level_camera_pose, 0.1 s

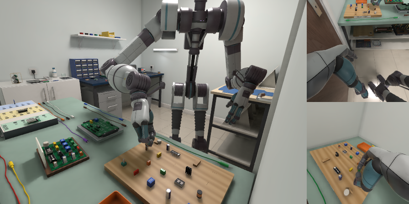R -2 319 496, 31 94 -11, -24 -4 -97, 1, tips 25 43 133, 28 73 135, 9 55 78. L 448 326 838, -23 88 42, 33 -34 88, 119, tips 21 14 152, 30 -130 154, 6 -130 154. Base. Camera 376, 1 31 95, 100 -2 0
R500580374531594489476496403001t500500500i500500500m500500500 L612582460477588542533466588119t500500500i500500500m500500500 B500500500

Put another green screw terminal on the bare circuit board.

R487580385534594495493497400000t501510496i501490495 L612582460478588542533466588119
